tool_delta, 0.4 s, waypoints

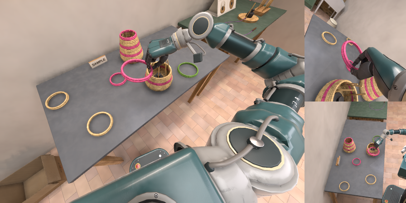R -6 318 367, -33 93 15, -93 -30 -20, 0, tips 15 34 124, 17 55 125, 6 44 67, -10 42 59, -21 40 54. Base. Camera 534, 0 86 50, 100 0 0

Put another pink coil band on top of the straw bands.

R437442467500504488500t501507498i501493498m500501497r500501497l500501498 B500500500
